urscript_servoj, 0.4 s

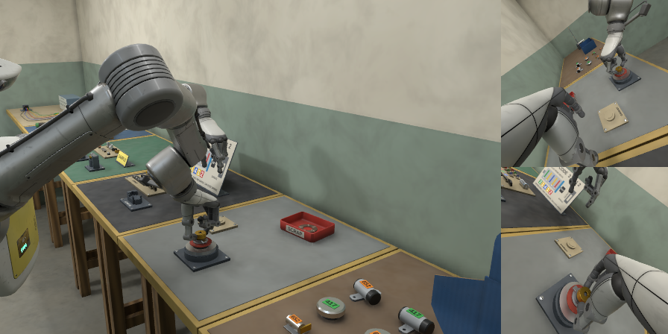R joints 122 41 -112 112 -103 33 -112, 516 40 60, 0 -2 -100, 77 64 -1, 15, tips 16 28 122, 18 73 124, 7 47 78, -11 43 70. L joints 54 81 -29 113 109 -72 -15, 587 321 158, 1 -2 -100, -49 87 -2, 45, tips 12 -9 134, 16 -92 135, 7 -47 80, -11 -43 71. Torso joints 565. Base. Camera 420 -1002 556, 20 93 -29, 98 -22 -1
servoj([2.1299, 0.7113, -1.9537, 1.9513, -1.7920, 0.5811, -1.9615]) # right
rq_move(217) # right
set_thumb([0.016, 0.028, 0.122]) # right
set_index([0.018, 0.073, 0.124]) # right
set_middle([0.007, 0.047, 0.078]) # right
set_ring([-0.011, 0.043, 0.070]) # right
servoj([0.9403, 1.4067, -0.5038, 1.9677, 1.8959, -1.2631, -0.2541]) # left
rq_move(145) # left
set_thumb([0.012, -0.009, 0.134]) # left
set_index([0.016, -0.092, 0.135]) # left
set_middle([0.007, -0.047, 0.080]) # left
set_ring([-0.011, -0.043, 0.071]) # left
set_torso([0.565])
set_base([0.000, 0.000, 0.0000])

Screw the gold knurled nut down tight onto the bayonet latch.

servoj([1.9655, 0.8138, -1.8945, 1.8752, -1.4009, 0.4431, -2.8109]) # right
rq_move(255) # right
set_thumb([0.016, 0.036, 0.120]) # right
set_index([0.019, 0.064, 0.121]) # right
set_ring([-0.011, 0.044, 0.069]) # right
servoj([0.9392, 1.4083, -0.5030, 1.9682, 1.8967, -1.2628, -0.2550]) # left
set_base([0.000, 0.000, -0.0001])
